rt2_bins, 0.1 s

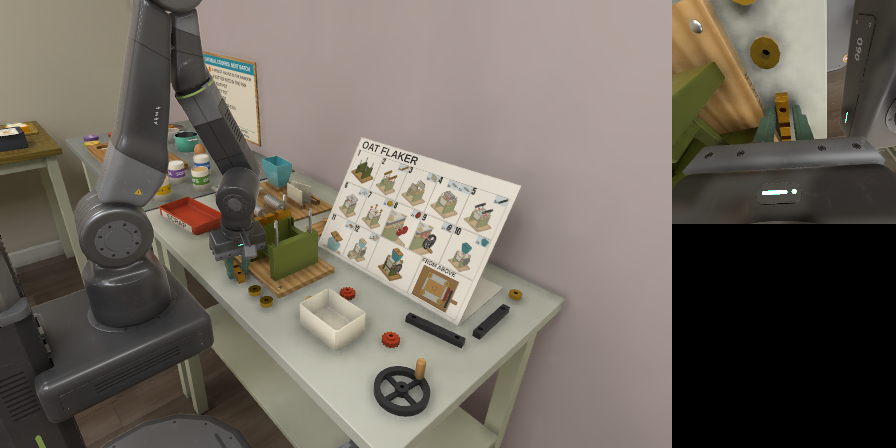R 282 -28 879, 4 26 -97, -99 17 0, 24. Base. Camera -84 -776 1431, 59 66 -47, 76 -66 2

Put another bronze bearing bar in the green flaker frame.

0 128 128 128 128 128 128 200 128 128 128
